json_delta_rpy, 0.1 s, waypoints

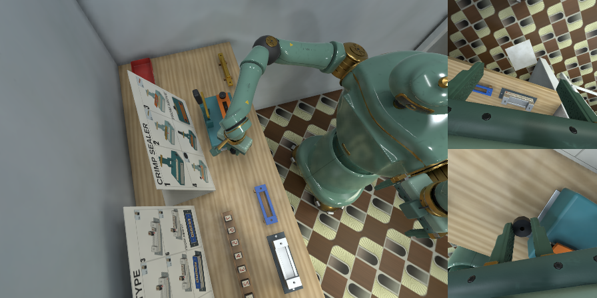R 650 -134 73, 0 -1 -100, 55 -83 0, 26. L 381 239 277, 0 0 -100, 0 100 0, 110. Base. Camera 794 150 876, -13 -35 -93, -92 38 -2

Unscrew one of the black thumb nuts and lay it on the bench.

{"right": {"position": {"x": -0.6, "y": 0.3, "z": -47.5}, "rotation": {"roll": 0.3, "pitch": -0.3, "yaw": -1.0}, "grip": 0.00}, "left": {"position": {"x": -0.1, "y": -0.1, "z": 0.2}}}
